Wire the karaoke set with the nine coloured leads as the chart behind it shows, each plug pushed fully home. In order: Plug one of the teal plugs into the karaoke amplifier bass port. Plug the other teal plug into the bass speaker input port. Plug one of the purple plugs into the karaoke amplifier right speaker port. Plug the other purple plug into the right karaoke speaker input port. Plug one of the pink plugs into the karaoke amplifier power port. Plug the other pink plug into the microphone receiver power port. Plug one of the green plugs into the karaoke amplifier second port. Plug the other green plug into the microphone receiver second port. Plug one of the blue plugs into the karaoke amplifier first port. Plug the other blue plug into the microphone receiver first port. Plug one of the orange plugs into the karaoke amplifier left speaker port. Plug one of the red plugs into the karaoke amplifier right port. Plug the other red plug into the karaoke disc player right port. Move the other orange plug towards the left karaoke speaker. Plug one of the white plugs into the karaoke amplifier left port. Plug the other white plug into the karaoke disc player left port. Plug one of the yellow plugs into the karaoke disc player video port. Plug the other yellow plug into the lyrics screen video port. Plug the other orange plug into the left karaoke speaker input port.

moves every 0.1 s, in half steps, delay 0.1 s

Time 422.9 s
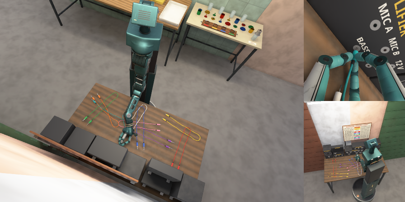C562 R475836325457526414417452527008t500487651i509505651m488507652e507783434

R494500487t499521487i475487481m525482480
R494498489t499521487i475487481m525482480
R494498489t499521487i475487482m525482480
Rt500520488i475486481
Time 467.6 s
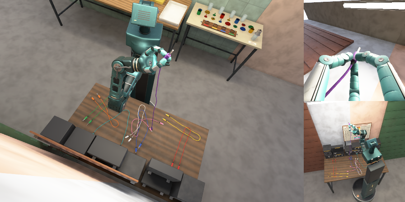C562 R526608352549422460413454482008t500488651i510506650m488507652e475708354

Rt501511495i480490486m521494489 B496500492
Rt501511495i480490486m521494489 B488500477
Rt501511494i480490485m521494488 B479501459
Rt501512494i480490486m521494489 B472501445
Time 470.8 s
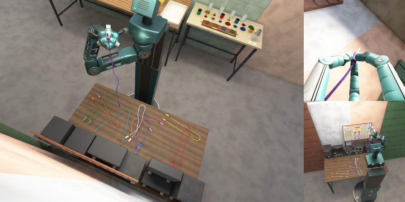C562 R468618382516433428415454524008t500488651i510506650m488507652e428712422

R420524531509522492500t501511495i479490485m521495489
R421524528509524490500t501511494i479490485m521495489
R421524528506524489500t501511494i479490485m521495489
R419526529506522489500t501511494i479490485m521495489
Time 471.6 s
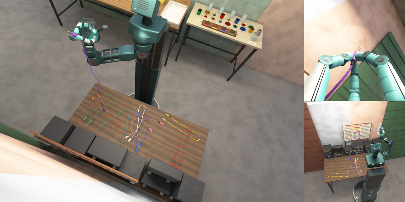C562 R429630396477442422421465550008t500488651i510506650m488507652e425724450

R422532525501522487500t501511495i479490485m521495489
R422534527499524487500t501511494i479490485m521495489
R422536527497524488500t501511494i479490485m521495489
R424542526495522489500t501511494i479490485m521495489
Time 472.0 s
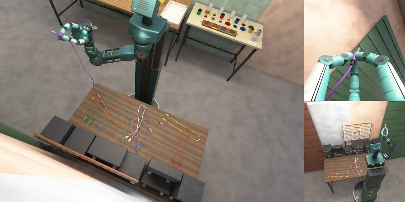C562 R414636401461444427426471561009t500488651i510506650m488507652e427729454

R428548525495520489500t501511494i479490485m521495489
R456556515493510494500t501511494i479490485m521495489
R498562501491498504500t501511494i479490485m521495489
R536562487490490513500t501511495i479490485m521495489
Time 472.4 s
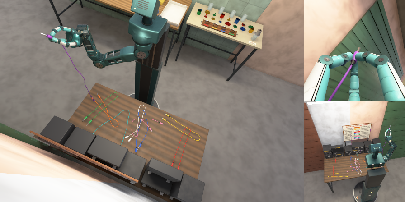C562 R399646407448445435433479571008t500488651i510506650m488507652e432739456

R560556478490486517500t501511495i479490485m521495489
R572552475486482519500t501511495i479490485m521495489
R575552476486480517500t501513492i476488482m524493486
R569556479489482514500t501516491i474487480m526492484
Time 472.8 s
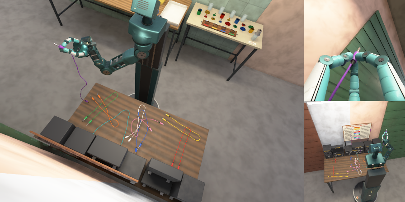C562 R410659403461434436429477566008t500488652i510506650m488507652e443755452

R565560478491482510500t501518490i472486477m529490482
R559566481494480507500t501517490i472486477m529490481
R554570483497476503500t501515492i474487480m526492484
R551574482500474500500t501517490i472486477m528490482
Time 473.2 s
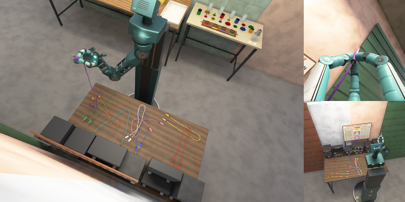C562 R425672398476427437422476558008t500488651i509505650m488507652e458767448

R549576483502476499500t501517490i472486477m529490482
R549576483501476502500t501517490i472486477m529490482
R549574483501474502500t501517490i472486477m529490482
R549574483500474500500t501517490i472486477m529490482
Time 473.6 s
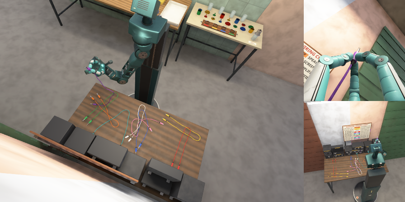C562 R436688395488426433413476543008t500488651i509505650m488507652e472776448

R549574483500474500500t501517491i472486477m529490482
R546578484505480496500t501517491i472486477m529491482
R537582486509490492500t501517490i472486477m529491481
R534584487513496485500t501517490i472486477m529491482
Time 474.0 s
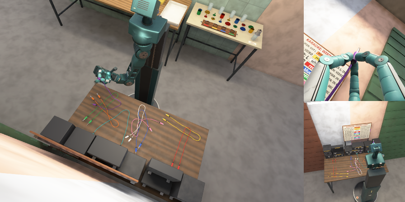C562 R447705391499427432406477527008t500488651i509505650m488507652e485780448

R532584488515496480500t501517490i472486477m529491482
R530586489516496478500t501514492i475487480m525493485
R528586488516496478500t501512494i477489483m523494487
R528584488516496478500t501510495i479490485m521496489
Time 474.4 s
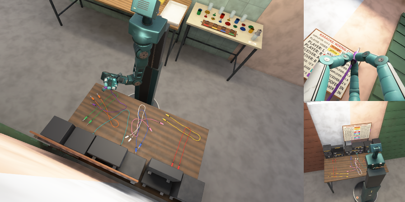C562 R455726388490436424403489522008t500488651i509505650m488507652e505783453

R529586487516498478500t501512494i477489484m523495488
R529586487514498477500t501511495i478490485m521495489
R529586487511498476500t501511495i478490485m521495489
R528580488509496476500t501512493i477489483m523495487
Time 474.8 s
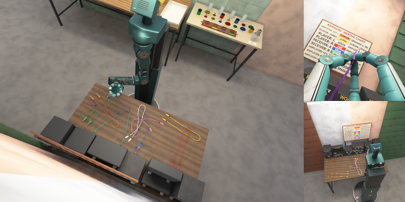C562 R460743386482446418402502520008t500488652i509505650m488507652e515783456

R524574490510496478500t501511494i479490485m521495489
R517578488511498486500t501511494i479490485m521496489
R505588482516500497500t501511495i478490485m521496489
R500592476524502505500t501512493i477489483m523495487
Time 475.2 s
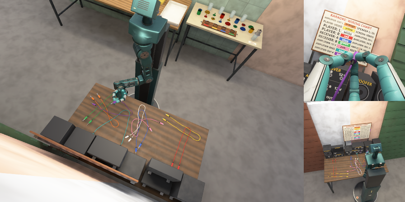C562 R465760383477455414403515518008t500488651i509505650m488507652e523781459

R499588468532502508500t501514492i475488481m525493485
R499582463534502509500t501517490i473486478m528491482
R497576464535502511500t501517490i472486477m529491481
R497572464535502511500t501517490i472486477m529491482
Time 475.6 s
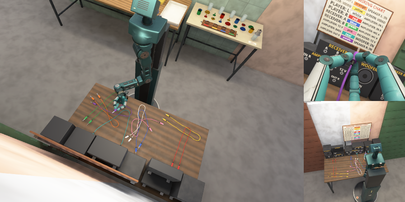C562 R465782375477475406403505522008t500488651i509505650m488507652e520782459

R498570461535502511500t501517490i472486477m529491482
R498572460534502513500t501517491i472486477m529491482
R498572460535502515500t501517491i472486477m529491482
R497570458533502516500t501517491i472486477m529491482
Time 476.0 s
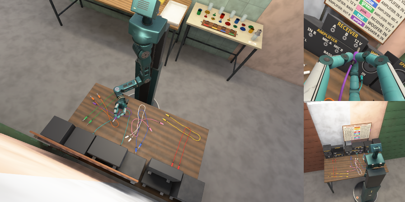C562 R464799367477497403403489523008t500488651i509505650m488507652e516782459

R496572456532502514500t501517490i472486477m529491482
R495574454533502516500t501517490i472486477m529491482
R494576450532502519500t501517490i472486477m529491482
R494578446530502518500t501517490i472486477m529491482
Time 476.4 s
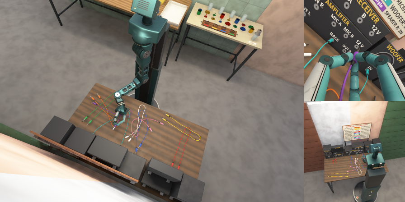C562 R464813358475515404406474521008t500488651i509505650m488507652e511783457

R491578440530502518500t501517490i472486477m529491482
R488570442524502516500t501517490i472486476m529491481
R487554445518500512500t501517490i472486476m529491481
R486538454514500507500t501517490i472486476m529491481
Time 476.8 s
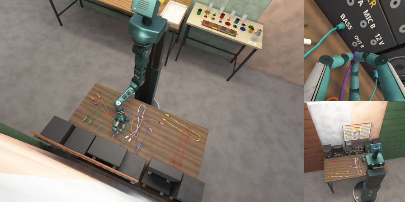C562 R461830346470529409411458516008t500488651i509505650m488507652e503783449

R488522464508500503500t501517490i472486477m529491482
R492512477t501517490i472486477m529491482
R496502491t501514492i475488480m526493485
Rt501510495i478490485m521496489
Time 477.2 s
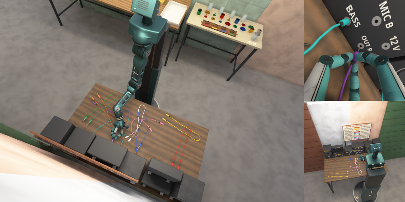C562 R459836338469534411412453513008t500488651i509505650m488507652e497782440

Rt501510495i478490485m521496489
R500500500501500502500t501511495i478490485m522496489
R498500496t501511495i478490485m522496489
R494500492t501511494i478490484m522496488
